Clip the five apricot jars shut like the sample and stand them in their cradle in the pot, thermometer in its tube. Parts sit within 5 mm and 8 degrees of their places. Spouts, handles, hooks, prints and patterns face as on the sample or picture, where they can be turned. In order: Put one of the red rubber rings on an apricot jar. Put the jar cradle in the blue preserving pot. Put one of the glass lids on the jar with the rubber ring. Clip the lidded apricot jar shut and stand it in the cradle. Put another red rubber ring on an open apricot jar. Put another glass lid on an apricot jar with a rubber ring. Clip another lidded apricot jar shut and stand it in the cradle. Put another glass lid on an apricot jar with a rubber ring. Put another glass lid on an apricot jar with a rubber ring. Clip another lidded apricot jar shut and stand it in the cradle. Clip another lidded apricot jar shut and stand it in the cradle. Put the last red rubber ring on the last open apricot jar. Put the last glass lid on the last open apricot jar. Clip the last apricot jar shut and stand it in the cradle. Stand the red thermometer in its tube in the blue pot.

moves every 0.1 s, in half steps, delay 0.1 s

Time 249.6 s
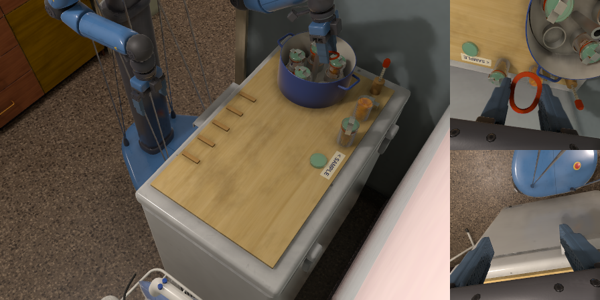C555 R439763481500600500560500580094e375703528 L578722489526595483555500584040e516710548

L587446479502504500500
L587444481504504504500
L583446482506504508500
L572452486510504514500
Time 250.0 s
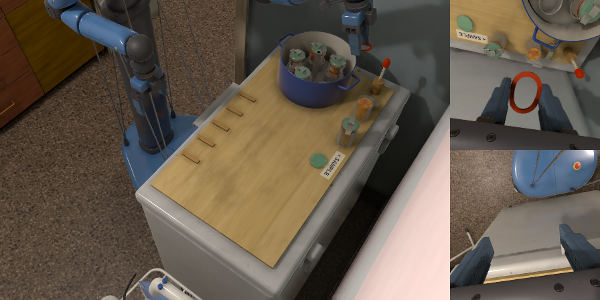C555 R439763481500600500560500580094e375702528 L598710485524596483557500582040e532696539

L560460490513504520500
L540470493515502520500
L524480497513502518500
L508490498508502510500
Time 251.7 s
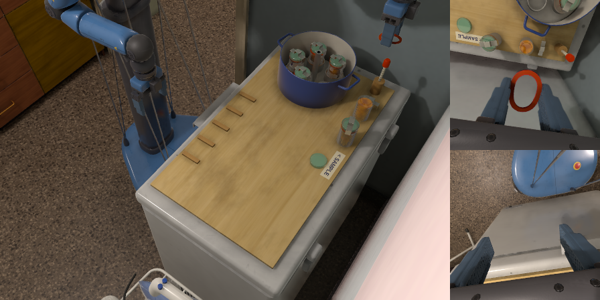C555 R439763481500600500560500580094e375703528 L612700482506600496560500580040e550669530

R500518500e500520500 L500518502e500520500
R500528500e500530500 L500528502e500528500
R500536500e500536500 L500536500e500536500
R500544500e500540500 L500544500e500542500
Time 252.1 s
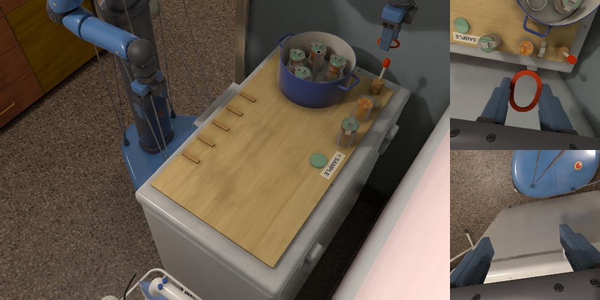C555 R439769481500600500560500580094e375706528 L612705482506600496560500580040e550673531

R500552500e500540500 L500552500e498546500
R500546500e500540500 L500546500e498542500
R500540500e500540500 L500540500e500540500
R500538500e500540500 L500536500e500538500
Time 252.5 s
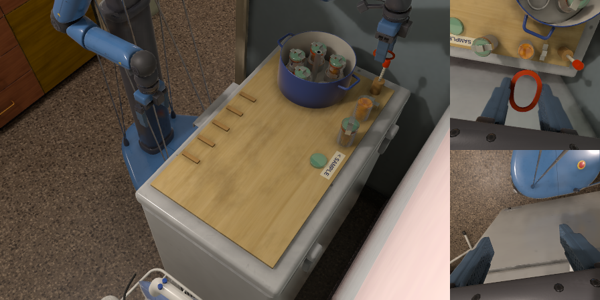C555 R439779481500600500560500580094e375715528 L612716482506600496560500580040e549683531

R500536500e500540500 L498536500e500538500
R500538500e500540500 L498538500e500538500
R500538500e500538500 L500538500e500538500
R498536500e498538500 L500536500e500536500
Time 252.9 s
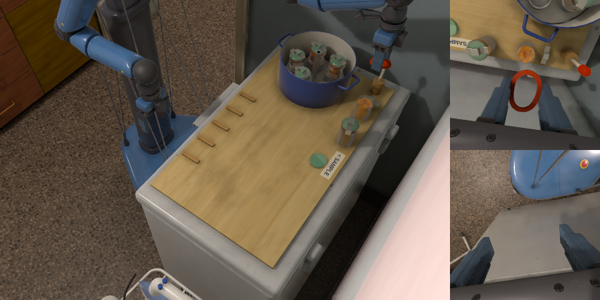C555 R439788481500600500560500580094e375724528 L612725482505600496560500580040e549692531

R498538500e498538500 L500538500e500538500
R500538502e500540500 L500538500e500538500
R500538500e500540500 L500536500e500538500
R500538500e500540500 L500538500e500540500
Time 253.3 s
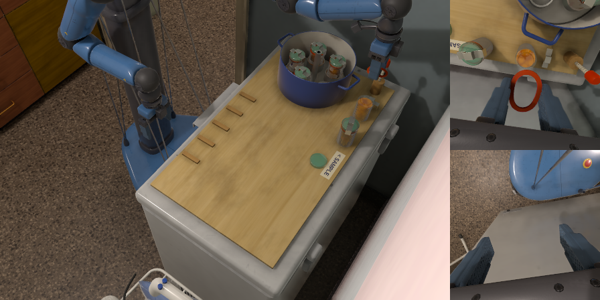C555 R439796481500600500560500580094e375732528 L612733482506600496560500580040e549700531

R500538500e500540500 L500538500e500540500
R500538500e500540500 L500538500e500540500
R500538500e500540500 L500538500e500540500
R500542500e500540500 L500542502e500542500
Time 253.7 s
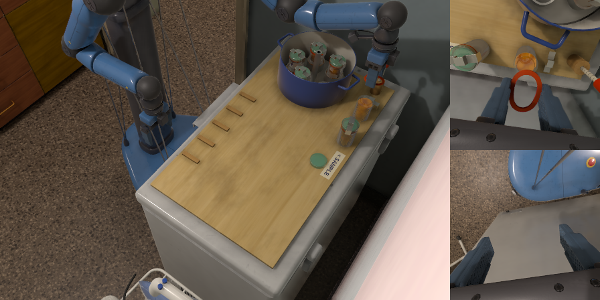C555 R439805481500600500560500580094e375741528 L612742482506600496560500580040e549709531

R500540500e500540500 L500540502e500540500
R500538500e500540500 L500536500e500538500
R500538500e500540500 L498536500e500538498
R500538500e500540500 L498538500e500540500
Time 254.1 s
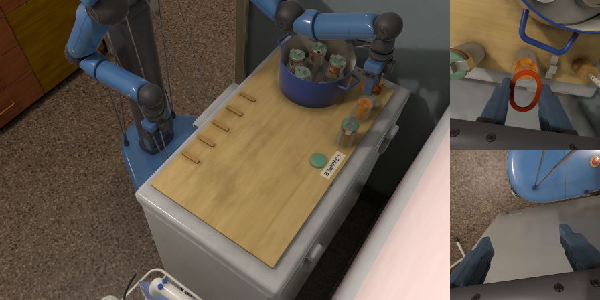C555 R439814481500600500560500580094e375750528 L612750482506600496560500580040e549718531

R500536500e500540500 L500538500e500538500
R500530500e498538500 L500532500e502536498
R500522500e498534500 L500522500e502528498
R498512502e500520500 L500510500e502516498
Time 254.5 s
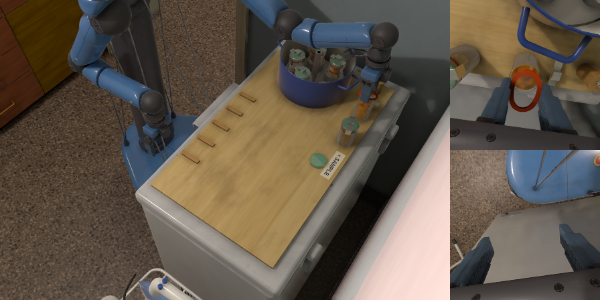C555 R439821480500600500560500580094e375759528 L612758482505600496560500580040e549726531

hold
hold
hold
hold
hold
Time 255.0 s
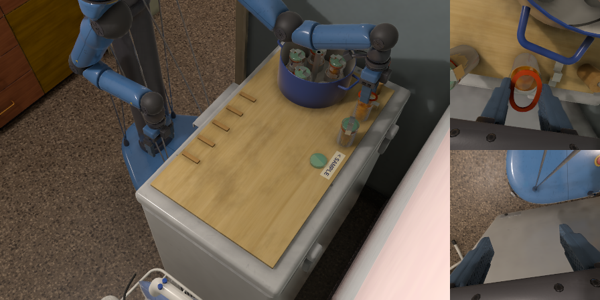C555 R439822481500600500560500580094e375761528 L612759482506600496560500580040e550728530

L500508500
L500516500
R500500500 L500518500502498500500
L500514500
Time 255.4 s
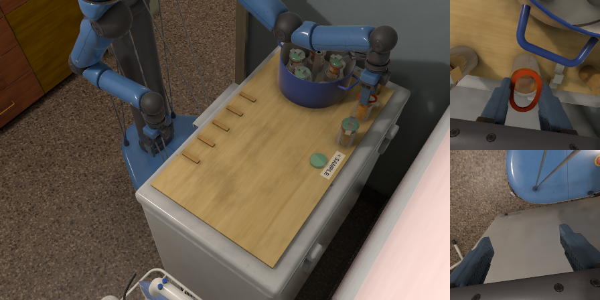C555 R439822481500600500560500580094e375761528 L612761482505600496560500580040e549729531

L500508500500500500500
hold
hold
hold
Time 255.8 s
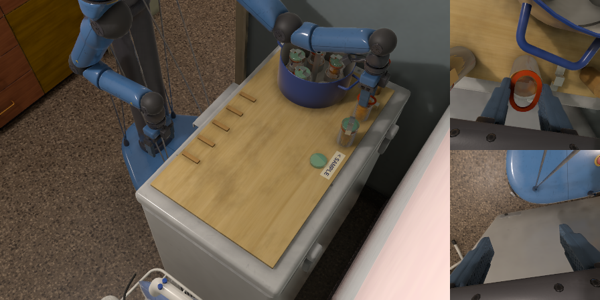C555 R439822481500600500560500580094e375761528 L612763482505600496559500580040e549729531

hold
L498500500500500500524
hold
hold
hold
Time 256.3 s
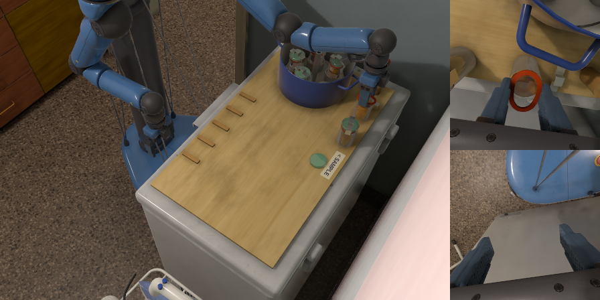C555 R439822481500600500560500580094e375761528 L612763482505600496559500580040e549730531

hold
hold
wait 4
L500498502
hold
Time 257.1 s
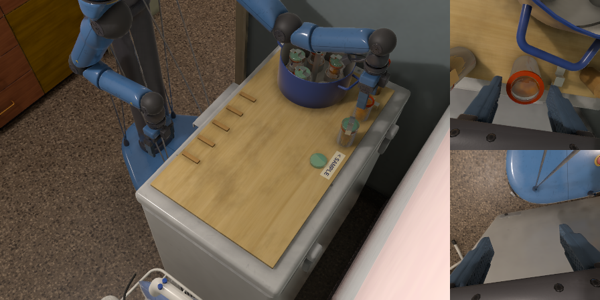C555 R439822481500600500560500580094e375761528 L612763482505600496559500580064e549730531

R500500500
hold
hold
L500486496492500492500
L498470488487502482500
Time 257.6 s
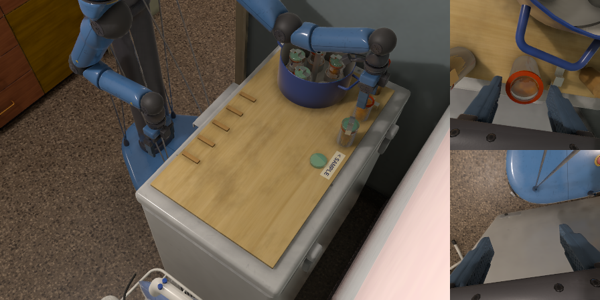C555 R439822481500600500560500580094e375761528 L612762482506600496559500580064e549730531

L481456469485506480500
L461450451485510480500
L444460434488514486500
L430478422492516492500
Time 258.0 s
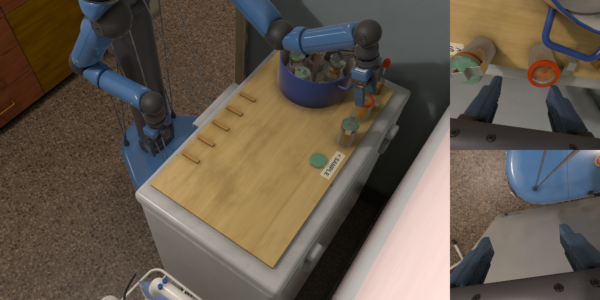C555 R439822481500600500560500580094e375761528 L606753474520596483564500577064e544736530

L426490418498518498500
L426496420502518502500
L424498422506518506500
L424504424510518508500
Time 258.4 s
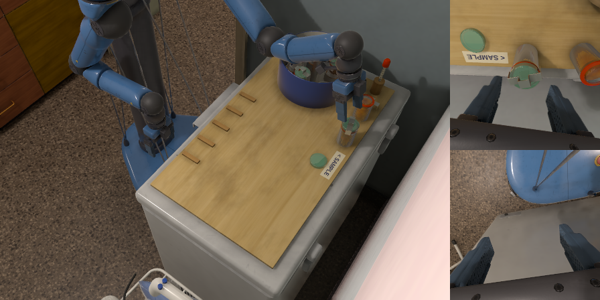C555 R439822481500600500560500580094e375761528 L590751456519596480574500568064e536736522

L428522428508516506500
L436544434502514502500
L452568449498512500500
L467582463496510500500
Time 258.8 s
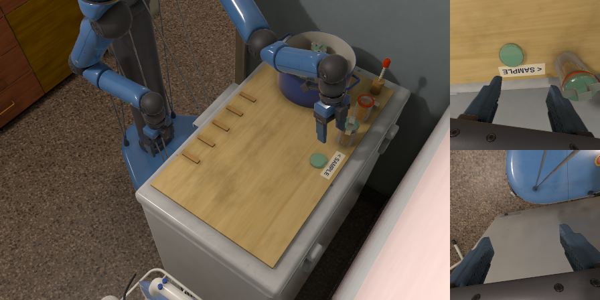C555 R439822481500600500560500580094e375761528 L575758441514598482581499559064e529731513

L481570477
L488548488498502498500
L494522494498502498500
L496506498
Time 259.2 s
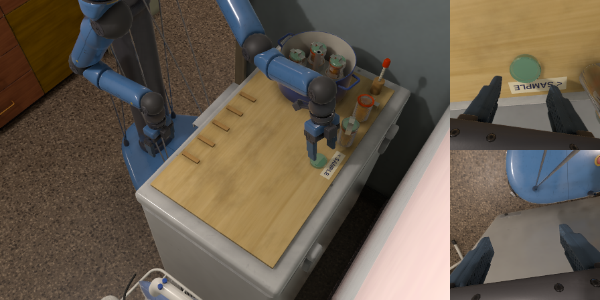C555 R439822481500600500560500580094e375761528 L571771436514597481583500556064e524736514

hold
hold
L502516500
L504532500
L502540500
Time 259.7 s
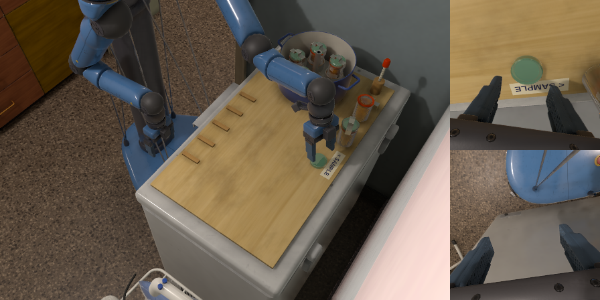C555 R439822481500600500560500580094e375761528 L571772436514597480583500555064e524737514

L500538500
L500532502
L500520502
L500508500
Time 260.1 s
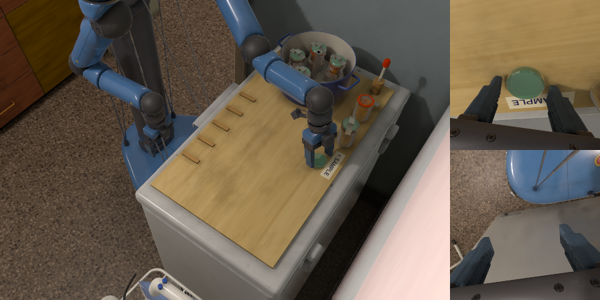C555 R439822481500600500560500580094e375761528 L571781436513597480583500555064e524739515

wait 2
L500500500500500500460
L500500500500500500460
L500498500500500500460
hold
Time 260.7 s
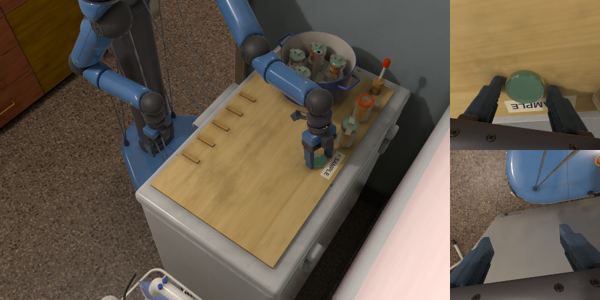C555 R439822481500600500560500580094e375761528 L571782436514597480583500555064e523739515

hold
L500500500500500500460
L500496500500500500490
L502480502500500500490
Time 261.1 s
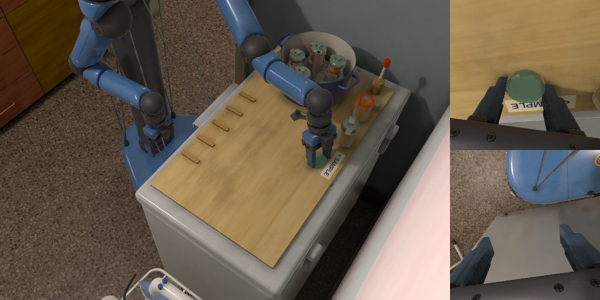C555 R439822481500600500560500580094e375761528 L572782436514597480583500555052e523739515

L504458506500502500490
L514432516500504500500
L525414527500506500500
L533406537500508500500
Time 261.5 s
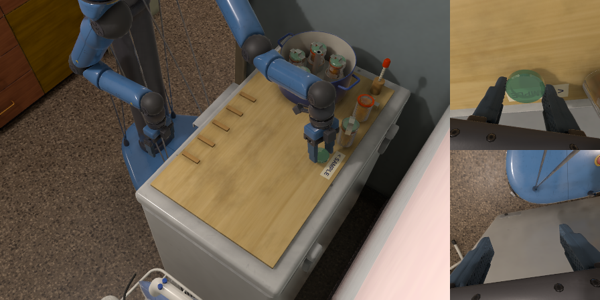C555 R439822481500600500560500580094e375761528 L573773437513597480584500554052e525738515

L539408543500510500500
L548428553500512500500
L558452564500514500500
L568476572494516498500
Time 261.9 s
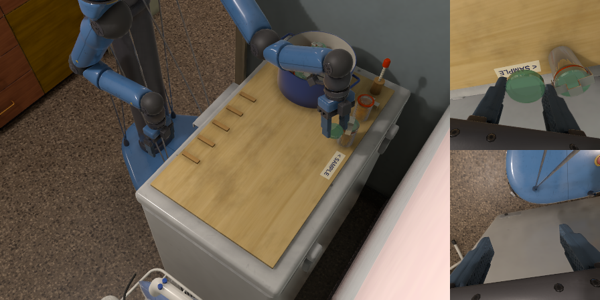C555 R439822481500600500560500580094e375761528 L582754447512597478588500547052e532734517

L574490576488516496500
L574502580492516496500
L572506580498518498500
L570512578502518500500
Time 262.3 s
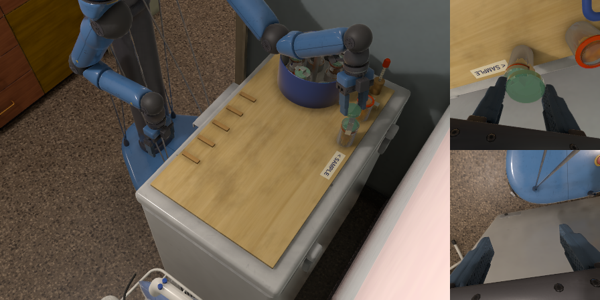C555 R439822481500600500560500580094e375761528 L597751464511595472593500536052e541737527

L564516572506516500500
L546514555510510502500
L529508537510506502500
L513504518506504502500
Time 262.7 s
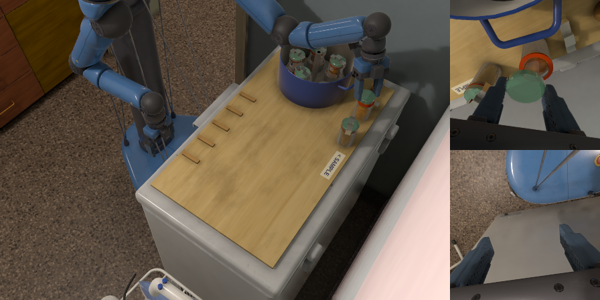C555 R439822481500600500560500580094e375761528 L610754479507596474597500525052e549735535

hold
hold
hold
L500510500
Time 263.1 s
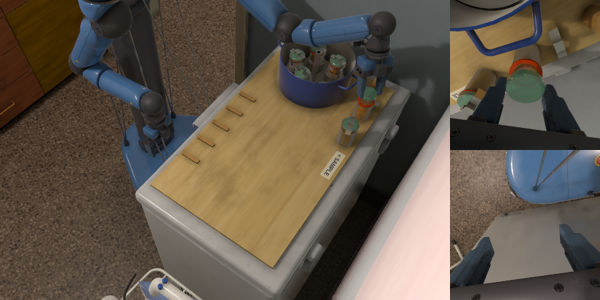C555 R439822481500600500560500580094e375761528 L612755481505597477597500523052e550734536

L500520500
L500522500
L500518500
L500516500
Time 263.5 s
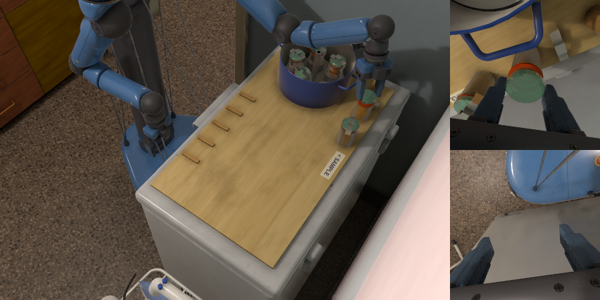C555 R439822481500600500560500580094e375761528 L612758481505597477597500523052e550735536

L500514500
hold
hold
hold
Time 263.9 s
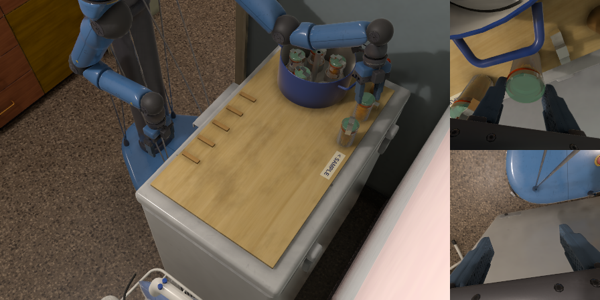C555 R439822481500600500560500580094e375761528 L612761481505597477597500523052e549736537

L500500500500500500513
hold
hold
hold
hold
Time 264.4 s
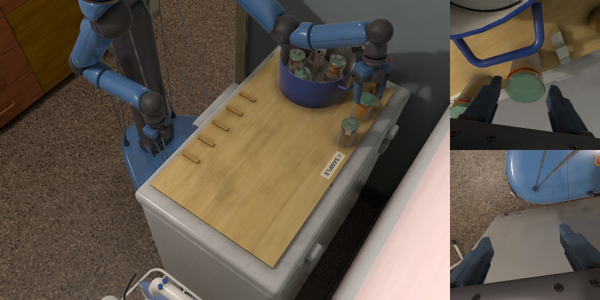C555 R439822481500600500560500580094e375761528 L612761481505597477597500523065e549736537

hold
L500480500498500498500
L502458500494502496500
L506442504486512492500
L512438508480526487500
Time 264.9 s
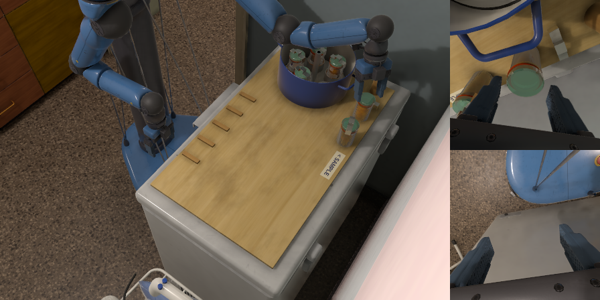C555 R439822481500600500560500580094e375761528 L613757481507596475597499523065e549736537

L518456515484540484500
L521478523492548484500
L523492525500552484500
L523496525503552482500
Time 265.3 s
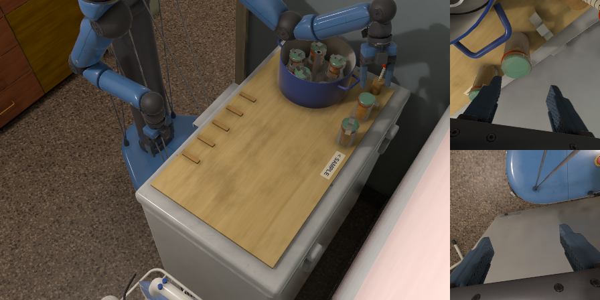C555 R439822481500600500560500580094e375761528 L616748484508592462599489496065e553735541

L523498527505552482500
L523504529507550482500
L519524527514544490500
L513546524524538501500
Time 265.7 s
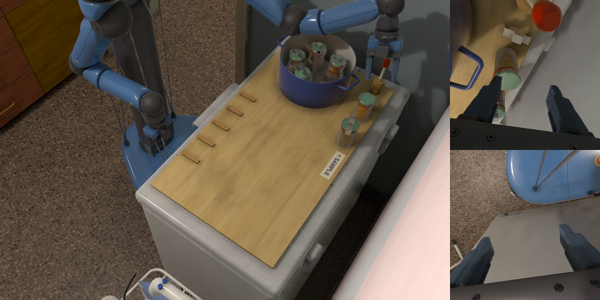C555 R439822481500600500560500580094e375761528 L621747490506593463588478458065e556732544

L506566516530522511500
L500578510534508517500
L496568506524502513500
L496550504510500506500
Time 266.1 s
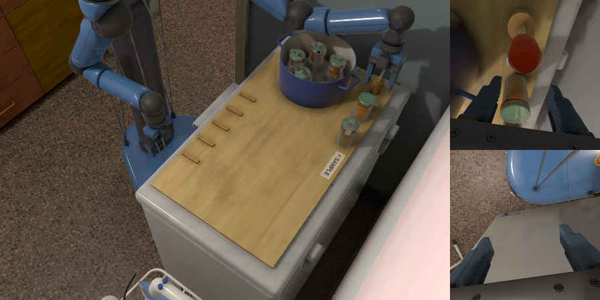C555 R439822481500600500560500580094e375761528 L623761494493598483579495439065e559724541

L498530504
hold
L500500500
hold
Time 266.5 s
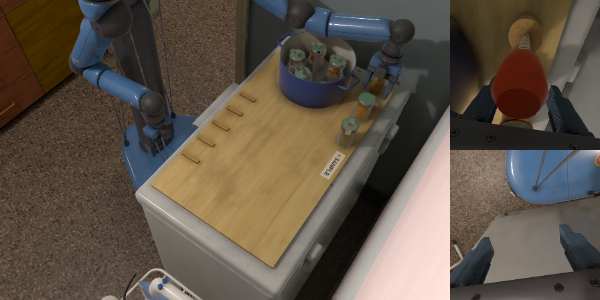C555 R439822481500600500560500580094e375761528 L623768495490599487579500439065e559723540

hold
hold
L500514500502500500471
L500528500
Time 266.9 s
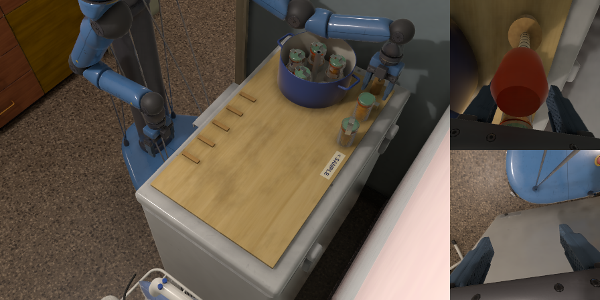C555 R439822481500600500560500580094e375761528 L623768495490599487579500439065e559723540

L498532500
L498530500
L500524500
L500516500
